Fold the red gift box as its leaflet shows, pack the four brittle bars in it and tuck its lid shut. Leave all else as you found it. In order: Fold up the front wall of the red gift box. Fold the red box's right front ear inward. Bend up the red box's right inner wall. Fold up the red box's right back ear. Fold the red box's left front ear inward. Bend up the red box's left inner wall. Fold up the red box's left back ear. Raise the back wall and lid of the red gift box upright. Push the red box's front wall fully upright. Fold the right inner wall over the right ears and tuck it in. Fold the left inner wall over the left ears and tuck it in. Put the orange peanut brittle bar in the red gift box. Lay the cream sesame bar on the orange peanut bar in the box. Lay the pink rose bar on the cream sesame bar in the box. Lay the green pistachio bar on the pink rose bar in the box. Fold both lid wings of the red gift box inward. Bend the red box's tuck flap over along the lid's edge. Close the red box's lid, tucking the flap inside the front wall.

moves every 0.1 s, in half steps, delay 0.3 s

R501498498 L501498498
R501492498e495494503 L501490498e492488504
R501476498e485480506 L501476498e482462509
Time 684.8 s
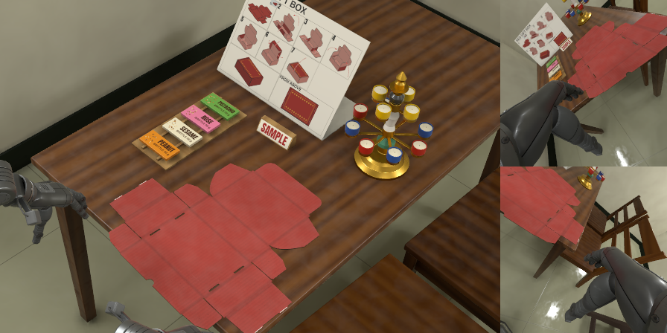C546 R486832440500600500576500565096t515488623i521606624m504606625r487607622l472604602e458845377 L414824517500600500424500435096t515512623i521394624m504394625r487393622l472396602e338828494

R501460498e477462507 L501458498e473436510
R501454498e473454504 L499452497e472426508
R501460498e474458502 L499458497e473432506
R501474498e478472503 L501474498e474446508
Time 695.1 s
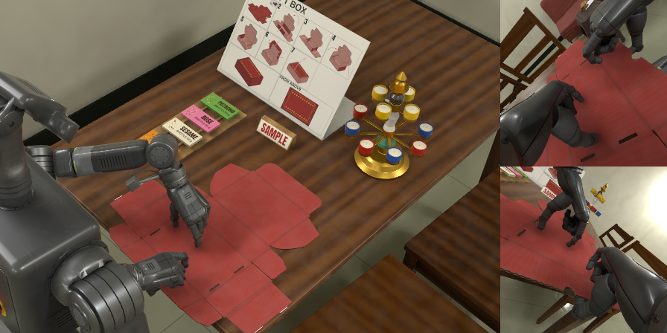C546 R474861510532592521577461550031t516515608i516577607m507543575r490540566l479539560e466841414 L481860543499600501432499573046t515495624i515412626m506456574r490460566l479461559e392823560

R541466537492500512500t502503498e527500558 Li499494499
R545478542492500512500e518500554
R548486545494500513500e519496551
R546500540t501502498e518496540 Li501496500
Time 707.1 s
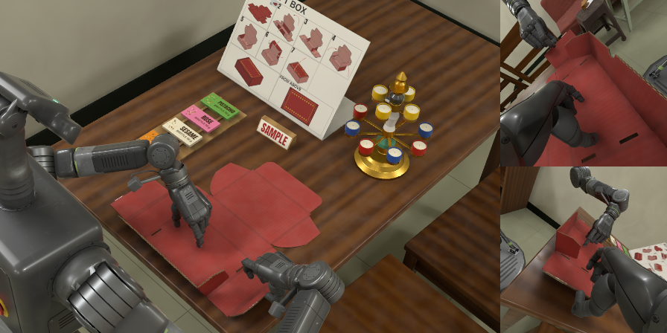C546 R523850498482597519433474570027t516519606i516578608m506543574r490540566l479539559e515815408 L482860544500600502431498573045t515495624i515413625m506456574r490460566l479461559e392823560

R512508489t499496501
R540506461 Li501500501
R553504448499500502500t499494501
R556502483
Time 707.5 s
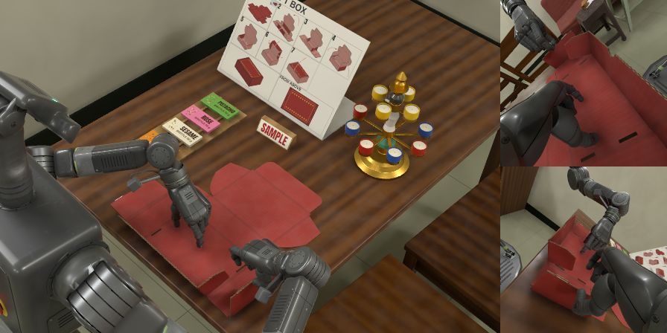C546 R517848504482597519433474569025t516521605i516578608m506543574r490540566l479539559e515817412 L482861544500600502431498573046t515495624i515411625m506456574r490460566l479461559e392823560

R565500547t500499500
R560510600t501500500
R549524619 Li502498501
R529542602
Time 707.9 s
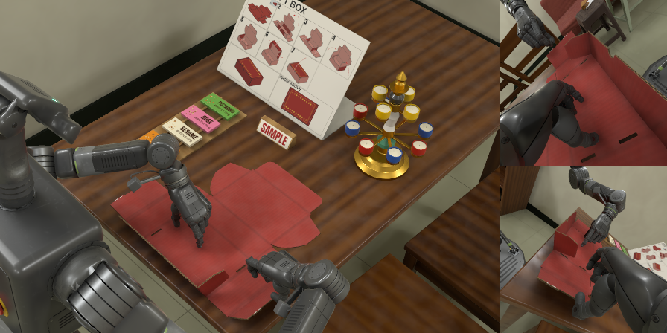C546 R529849501481596519433474569030t515516607i516578608m506543574r490540566l479539559e517815413 L482860544499600502431498573045t515495624i515413625m506456574r490460566l479461559e392823560

R510560577
R498556544
R496532518
hold
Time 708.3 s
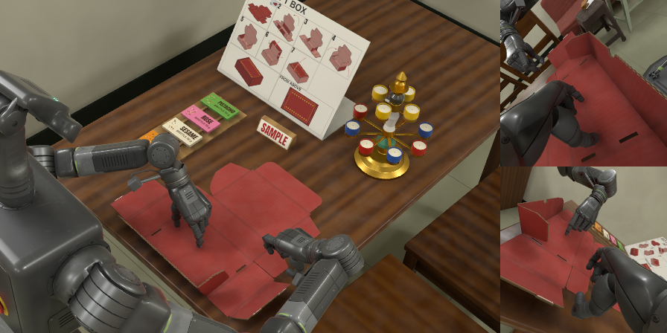C546 R536855519481596518433474569030t516516607i516578608m506543574r490540566l479539559e519814432 L482860544500600502432499573046t515495624i515412626m506456574r490460566l479461559e392823560

hold
hold
Li501498500
hold
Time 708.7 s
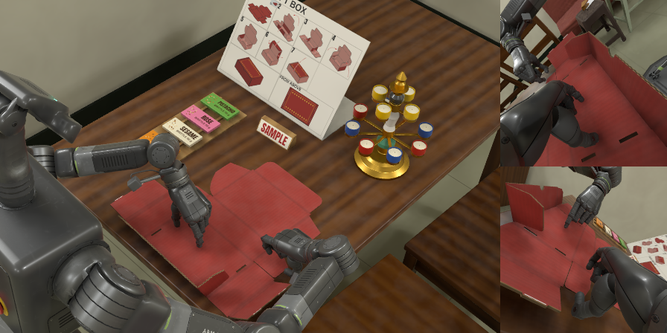C546 R535861523481597518433474569030t516516607i516578608m506543574r490540566l479539559e518815439 L482860544500600502432499573046t515495624i515412626m506456574r490460566l479461559e392823560

hold
R503498499
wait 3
R495514503
R492524506 Li501498501
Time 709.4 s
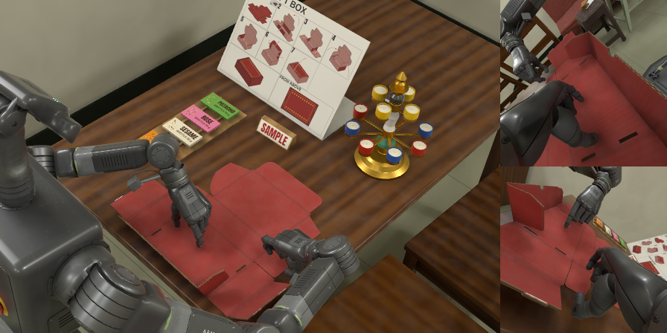C546 R536860522482597518433474569030t516516607i516578608m506543574r490540566l479539559e518815439 L482860544500600502432498573046t515495624i515412625m506456574r490460566l479461559e392823560

R488522511
R489508513
R488502511
R491500509 Li501497500
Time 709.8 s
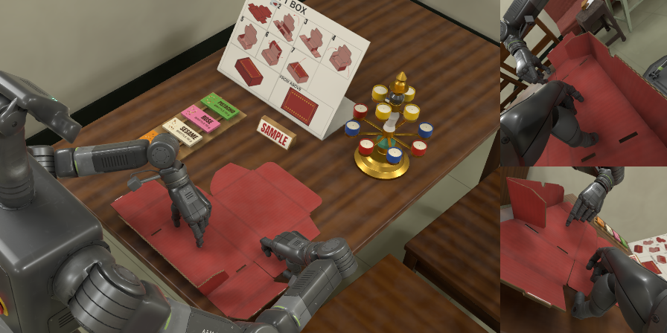C546 R535864523482597518433474569030t516516607i516578608m506543574r490540566l479539559e517815439 L482860544500600502432499573046t515495624i515412626m506456574r490460566l479461559e392823560

R491500508
R491498508 Li501496499
R492496506t500503499
R492494506
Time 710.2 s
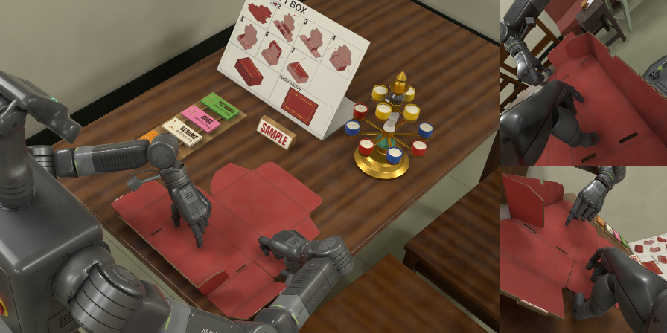C546 R534864524482597518433475570031t516514607i516578608m506543574r490540566l479539559e517816440 L482860544500600502432498573045t515495624i515413626m506456574r490460566l479461559e392823560

R492490506
R492486506t500504498
R491480508
R489478509t500505498
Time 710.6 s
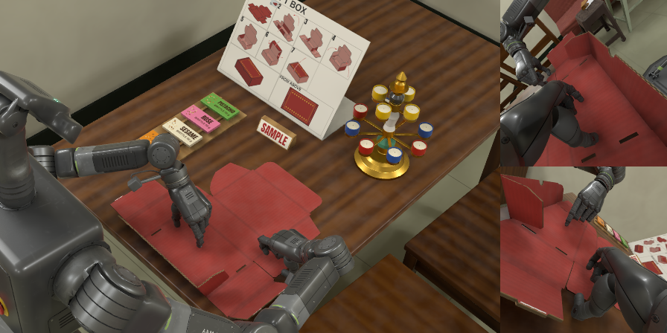C546 R534863524482597518433475570032t516514608i516578608m506543574r490540566l479539559e517816440 L482861544499600502432498573046t515495624i515412625m506456574r490460566l479461559e392823560

R487474513 Li500496501
R485474512e505492497
R482468515 Li499494500
R479468518
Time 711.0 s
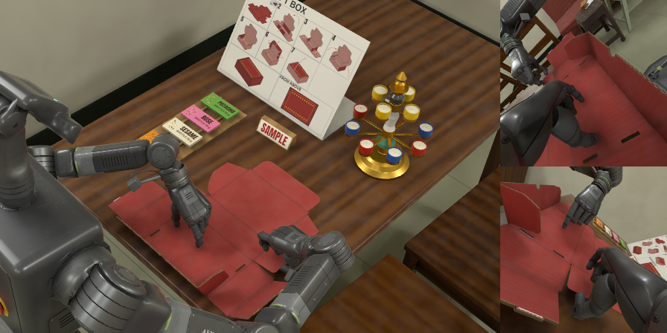C546 R533860525482597518433474570029t515516607i516578608m506543574r490540566l479539559e517815440 L482861544499600502432498573045t515495624i516413625m506456574r490460566l479461559e392823560

R473468525 Li499493500
R468468532 Li499493500
R462474538t501501500
R459484541t501500500 Li500492499
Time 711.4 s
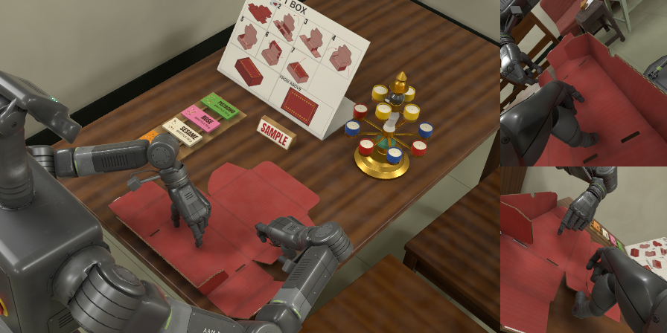C546 R531853527482597518433475570028t515517606i516578608m506543574r490540566l479539559e518814439 L481860543499600502432498573045t515495624i515413625m506456574r490460566l479461559e392823560

R456498542t501499500
R456510542t500498501 Li500492499
R460524539t500497501
R463536536t500495502
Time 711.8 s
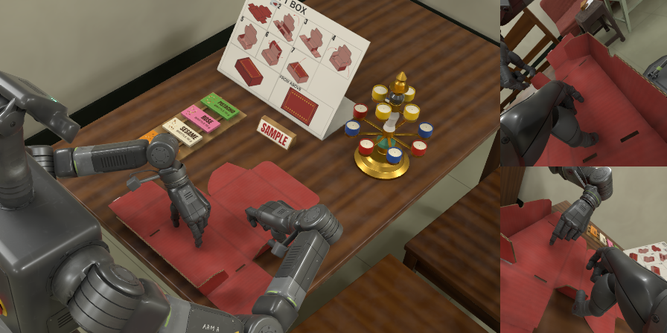C546 R524847534482597519433474569026t516519606i516578608m506543574r490540566l479539559e518813442 L481860544499600502432498573046t515495624i515412626m506456574r490460566l479461559e392823560

R471544530t500494501
R476538528t500497501
R480538521t500498500
R485534514
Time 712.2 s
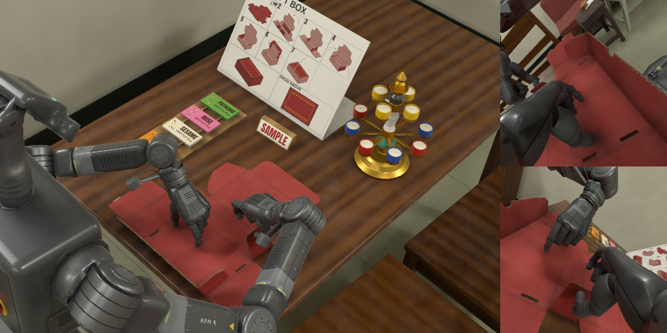C546 R517852542482597518433475569029t516517607i516578608m506543574r490540566l479539559e515815448 L481861544499600501432498573046t515495624i515412625m506456574r490460566l479461559e392823560

R491532508
R496526505
Li499494500
R502502501t500500499
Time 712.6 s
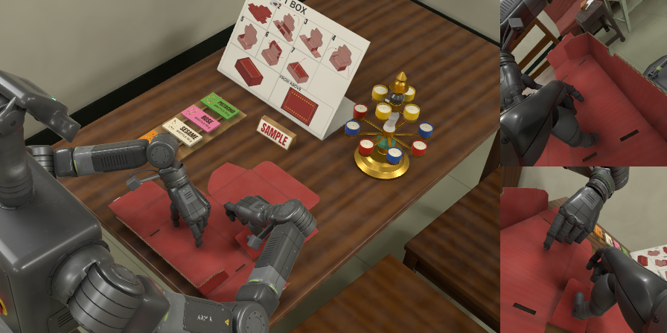C546 R513860545482597518433474569031t516515607i516578608m506543574r490540566l479539559e511818452 L481861544499600501432498573046t515495624i515411625m506456574r490460566l479461559e392823560

R506478496t500501499
R512458489
R524446478
R534450467
